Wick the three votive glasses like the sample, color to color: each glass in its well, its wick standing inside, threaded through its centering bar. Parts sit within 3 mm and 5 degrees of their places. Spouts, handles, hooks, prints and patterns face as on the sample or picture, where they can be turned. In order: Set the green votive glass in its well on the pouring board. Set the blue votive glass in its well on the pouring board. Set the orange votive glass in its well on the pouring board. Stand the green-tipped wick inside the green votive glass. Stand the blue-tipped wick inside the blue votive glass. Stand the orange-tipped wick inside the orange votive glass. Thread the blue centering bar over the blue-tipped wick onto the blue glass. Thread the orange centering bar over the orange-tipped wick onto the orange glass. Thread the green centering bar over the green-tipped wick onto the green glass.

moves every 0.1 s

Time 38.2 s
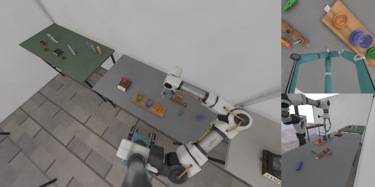C566 R552686333501600500406501533000t500495699i506503699m494504699e614614266

R436488503e463484528
R435489503
R435491503
R435493504
R436496504e457494525
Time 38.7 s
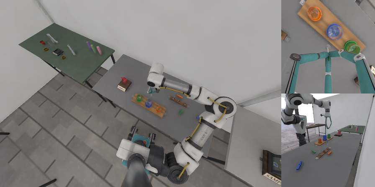C566 R523682334501600500406501533000t500495699i506503699m494504699e596608279

R437501503e456495523
R441505503e459498520
R451512502
R463517502
R478517501
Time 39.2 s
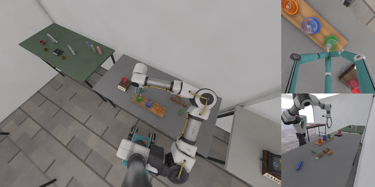C566 R500685336501600500406501533000t500495699i506503699m494504699e578607288

R488514500
R496508499
R498504499
hold
hold
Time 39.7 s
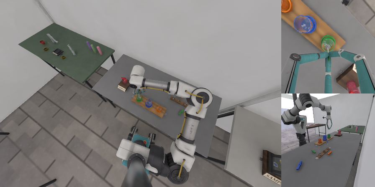C566 R497689336500600500406500533000t500495699i506503699m494504699e576609290

hold
R499503499t500502500i495499499m504497499
R499509499
R499519499
R498527499e502513505
R498532498e500513506
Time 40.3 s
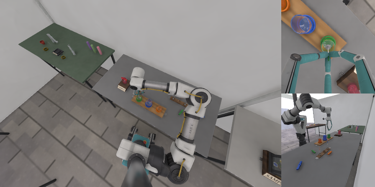C566 R497695336500600500406500533000t500495700i505504700m493503700e577612291

R498532499
R498526499
R499520499
R499512500
R499508499t500502499i497498498m504499498
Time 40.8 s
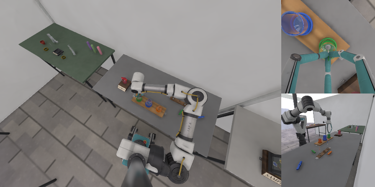C566 R497707336500600500406500533000t500495700i505504700m493503700e577618293

Rt500501500i499499500m501500500
Rt500499500i501500500m499500500
Rt500498500i501501500m499500500
Rt500498500i502501500m498501500
Rt500497500i502502500m498501500
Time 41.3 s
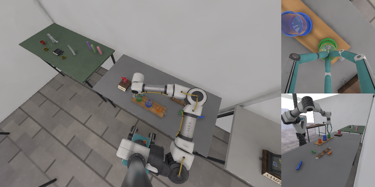C566 R497708336500600500406500533004t500493700i507505700m492504700e577618294

Rt500494500i505503500m495503500
Rt500493500i505503500
hold
Ri501500500
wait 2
R499495499t500501500
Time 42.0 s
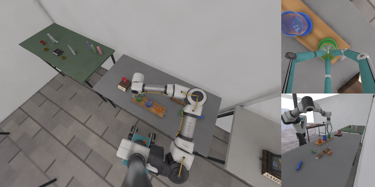C566 R497708336500600500406500533016t500485700i512507700m487507700e577618294

R499488499
R500478499
R503471499
R514468499e512485489
R528469500e521485485
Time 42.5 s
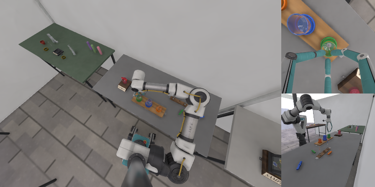C566 R499699336500600500406500533016t500486700i512507700m487507700e579614291

R544473500
R554478500
R559483499
R561486500e543500473
R561489500e541500471
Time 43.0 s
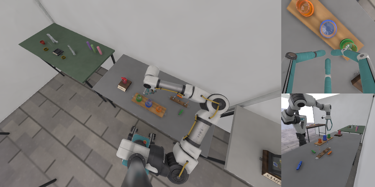C566 R522689336499600500406499533016t500486700i512507700m487507700e596611280

R562491500
R562492500
R562493500
R562495500e533510472
R562496500e530508471
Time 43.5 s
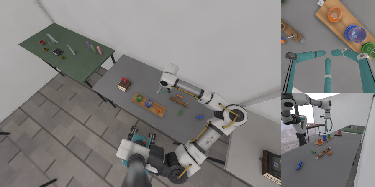C566 R551686336499600500406499533016t500486700i512507700m487507700e612614268

R562499500e528510472
R562502500e526512473
R560507500e524516476
R556511500e521516478
R545517500e517517483
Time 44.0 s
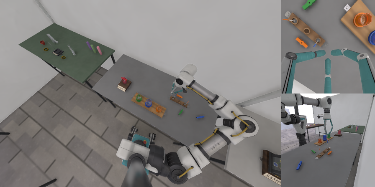C566 R578688337499600500406499533016t500486700i512507700m487507700e623619256

R532521499e513515487
R517520499
R507515500
hold
R499503499
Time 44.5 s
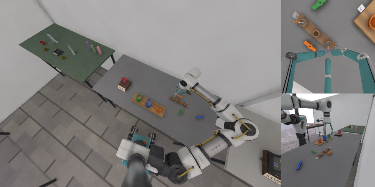C566 R587696337500600500406500533016t500486700i512507700m487507700e626623253

hold
hold
hold
R499505501
R499512502
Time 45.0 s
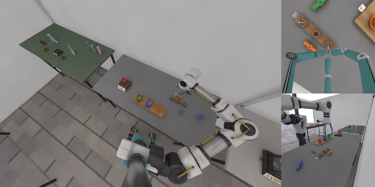C566 R587698337500600500406500533016t500486700i512507700m487507700e626624253

R499520501
R498524501
R498520499
R499513499t500504500i497498500m504499500
R499506499t500506500i495497500m505498500
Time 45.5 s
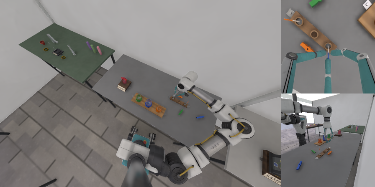C566 R587706337500600500406500533011t500488700i511506700m489506700e627628254

R499504499t500506500i495497500m505497500
Rt500506500i495497500m505497500
Rt500506500i495497500m505497500
Rt500502499i498499499m502499499
Rt500502498i496497497m504498497
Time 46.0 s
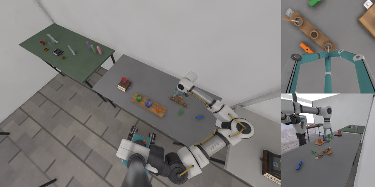C566 R587707337500600500406500533001t500494700i506504700m494504700e627629254

hold
Ri496498498
Rm503498499
hold
R499494500
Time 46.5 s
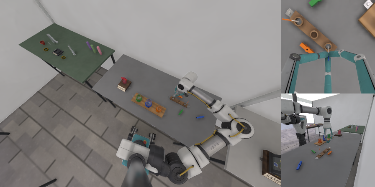C566 R587707337500600500406500533000t500494699i506503699m493503699e627629254

R498488499e500494498
R496479499e499490499
R492472497e497487497
R480467495
R466468492
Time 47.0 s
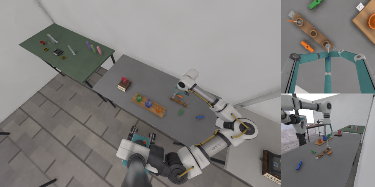C566 R583697336500600500406500533000t500494699i506503699m493503699e626624254

R452471489
R443476487500500500500e486483512
R440480485e484482513
R438483485e482484516
R438487485e479484518
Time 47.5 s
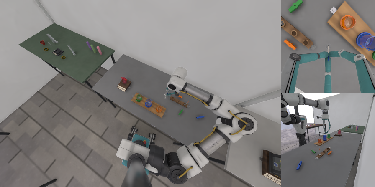C566 R559687331501600501406500533000t500494699i505503699m493503699e619616260

R437488485
R437490484
R438490485
R443492486e474488519
R449494487e474488517
